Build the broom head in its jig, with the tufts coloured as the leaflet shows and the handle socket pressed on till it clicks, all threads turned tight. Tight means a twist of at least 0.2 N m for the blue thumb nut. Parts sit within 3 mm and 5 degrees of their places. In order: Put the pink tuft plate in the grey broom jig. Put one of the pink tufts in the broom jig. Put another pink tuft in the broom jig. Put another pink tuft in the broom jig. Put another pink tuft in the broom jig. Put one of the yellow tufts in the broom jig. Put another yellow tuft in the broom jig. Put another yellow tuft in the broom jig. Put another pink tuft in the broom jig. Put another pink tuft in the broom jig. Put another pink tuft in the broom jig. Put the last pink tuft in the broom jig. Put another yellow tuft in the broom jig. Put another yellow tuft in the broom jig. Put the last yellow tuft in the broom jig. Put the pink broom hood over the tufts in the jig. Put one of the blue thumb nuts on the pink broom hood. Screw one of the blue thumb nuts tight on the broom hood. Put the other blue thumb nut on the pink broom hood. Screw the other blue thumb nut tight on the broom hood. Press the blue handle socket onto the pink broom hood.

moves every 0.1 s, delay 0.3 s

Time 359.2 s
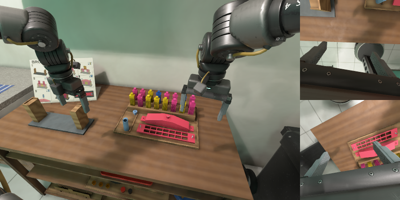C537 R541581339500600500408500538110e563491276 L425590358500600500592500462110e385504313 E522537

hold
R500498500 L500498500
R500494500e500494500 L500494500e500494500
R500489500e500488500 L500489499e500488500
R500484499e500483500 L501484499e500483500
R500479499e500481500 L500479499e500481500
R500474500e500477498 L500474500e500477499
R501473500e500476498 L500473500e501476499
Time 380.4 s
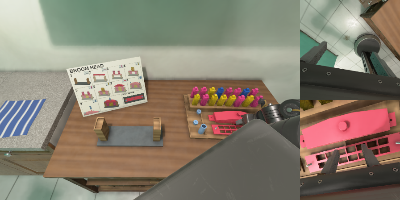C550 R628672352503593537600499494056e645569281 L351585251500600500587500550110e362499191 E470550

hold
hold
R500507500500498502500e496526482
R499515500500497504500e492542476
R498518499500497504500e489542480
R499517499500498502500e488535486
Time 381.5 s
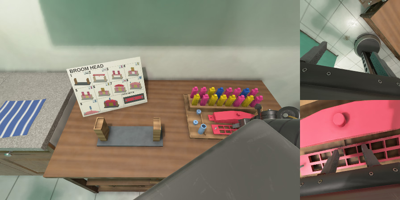C550 R627683352497593538600504499056e639591271 L351585251500600500586500550110e362499191 E470550

R501499500500500500460
R500500500500500500460
R500500501500500500460
R500500500500500500460
R500500500500500500490
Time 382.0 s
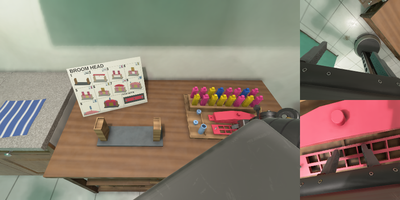C550 R627684352497593538600504498056e639592270 L351585251500600500586500550110e362499192 E470550

R500500500500500500490
R500498500500500500490
R500492500
R500484500
R500474500
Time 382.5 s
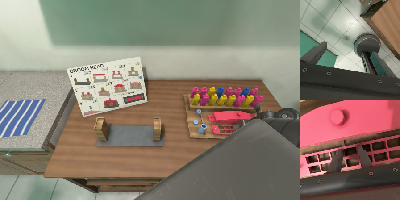C550 R627684352497593538600504498037e639592270 L351585251500600500586500550110e362499191 E470550

R500465500e508481497
R500455500e509477496
R498449500e509474497
R491447501e508475501
R482450502e507476506
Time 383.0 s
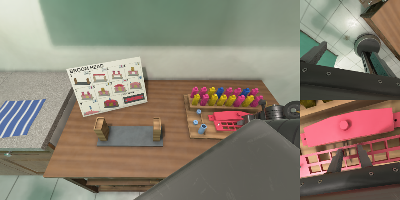C550 R627671352497592538600504498037e641586269 L351585251500600500586500550110e362499191 E470550

R468463503e505482514
R455475504e501488526
R448488505e499490535
R445496505e496488544
R445500505500499500500e493483552
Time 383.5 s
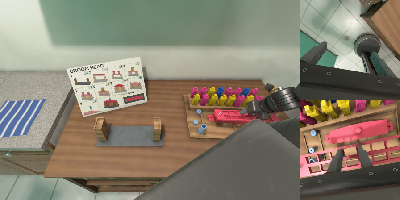C550 R617646353497592538600504498037e645573271 L351585251500600500586500550110e362499192 E470550

R445499505500499499500e488470565
R445499503e477461575
R444500502e467466578
R442501501
R443500500
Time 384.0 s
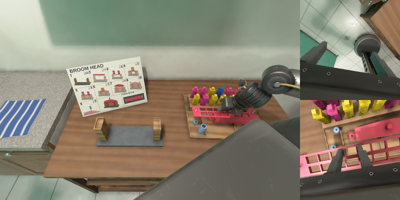C550 R588644356498592538600502499037e642564297 L351585251500600500586500550110e362499191 E470550

R444500498
R444500497
R444500496499500499500
R444499494
R445499492e410491536
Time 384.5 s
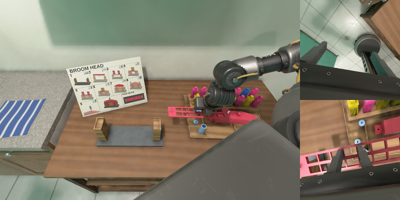C550 R558645355498592538600503499037e617552337 L351585251500600500587500550110e362499191 E470550

R446499491
R446500490500499499500
R445500488e410488506
R446500487e415484497
R446499486e427491491
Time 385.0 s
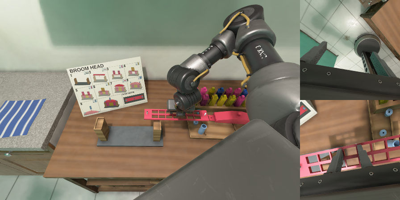C550 R528645352499593537600502499037e571548360 L351585251500600500586500550110e362499191 E470550

R447500484e437498487
R448499485500500500500e439490482
R448500485e442490478
R449499485500499500500
R455499486
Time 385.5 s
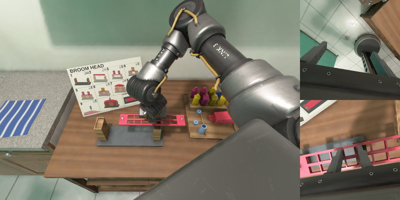C550 R499645344500593537600500499037e529544358 L351585251500600500586500550110e362499191 E470550

R463500489
R475500493500500500500
R485499496
hold
R499500500
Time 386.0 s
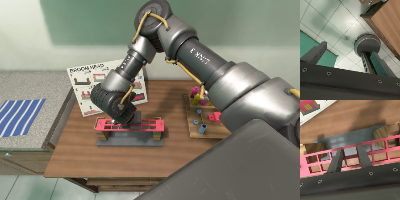C550 R475645337500593537600500500037e505542348 L351585251500600500586500550110e363499192 E470550

hold
hold
R500501505499500500500
R500502510497500500500
R500504515495500500500
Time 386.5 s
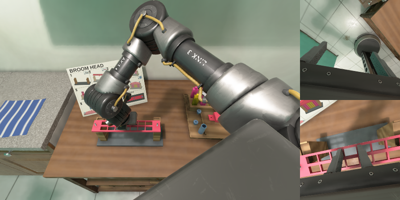C550 R472645337500593538600500500037e501542346 L351585251500600500586500550110e362499191 E470550

R500506517494500500500
R500508514495500500500
R500509508
R500508502499500500500
R500506500
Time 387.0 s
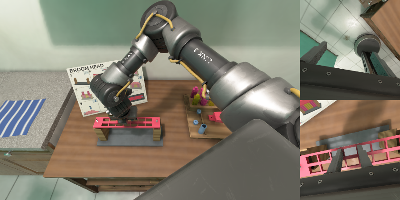C550 R472648344501595530600499500037e509544351 L351585250500600500586500550110e362499191 E470550

R500504501e498500499
R500503502
R500501501501500500500
R501501500502500500500
R501501500504500500500
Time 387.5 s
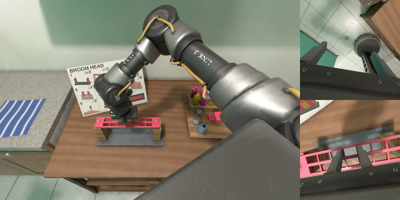C550 R472651345501596529600499500037e510546351 L351585251500600500586500550110e362499191 E470550

R500501500505500500500
R500501500505500500500
R500501500504500500500
hold
hold
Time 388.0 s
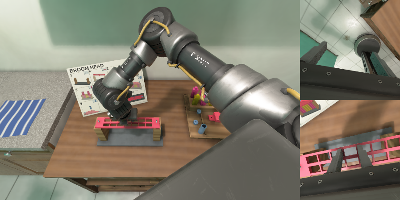C550 R472652345501594535600499500037e507547350 L351585251500600500586500550110e362499192 E470550

R500500500500500500512
hold
hold
hold
R500499500
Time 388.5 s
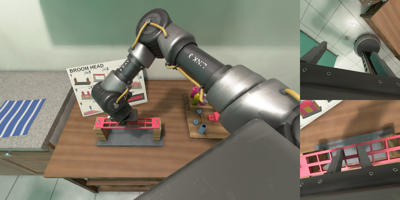C550 R472652345501593538600499500049e505547349 L351585251500600500586500550110e362499191 E470550

R501493500
R503485500500500500482
R511478504
R522476509
R536484514
R547495519
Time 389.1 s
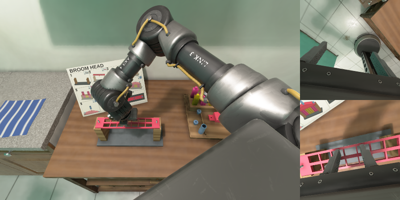C550 R472649345501593538600500500049e506545349 L351585251500600500586500550110e362499191 E470550

R552500521501501500500e547496517
R553501521e549496514
R551500520
R551500520501501499500e564506511
R551500521e570511507
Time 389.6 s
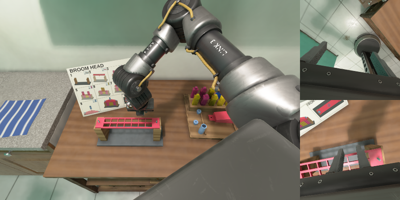C550 R492643353501592538600500499031e525538357 L351585251500600500586500550110e362499191 E470550

R552501521e573510501
R553501521501501500500e578514494
R553500521e578514487
R551500520e576517480
R550500520501500500500e571514474
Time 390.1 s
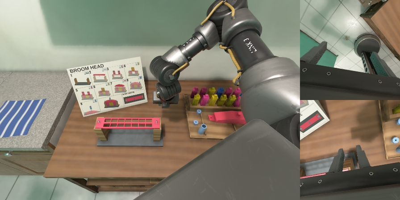C550 R522643365501592539600499498031e569543360 L351585251500600500587500550110e362499191 E470550

R552500520e564507471
R551500521501501500500
R550499520
R551500520
R551500520502500501500
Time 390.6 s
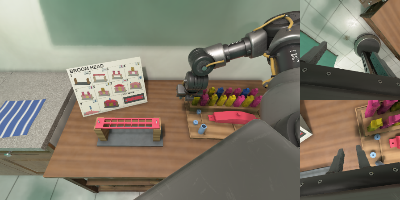C550 R547643375502592540600499498031e599548350 L351585251500600500586500550110e362499191 E470550

R549501519
R540505516
R529510512
R515512507501501499500
R506512503
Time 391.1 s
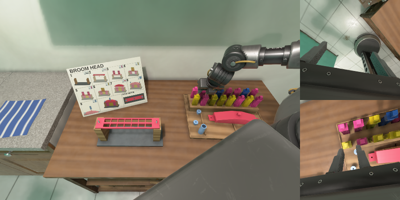C550 R577644387501591542600500496031e624553330 L351585251500600500587500550110e362499192 E470550

R501506501
hold
R500500499
hold
hold
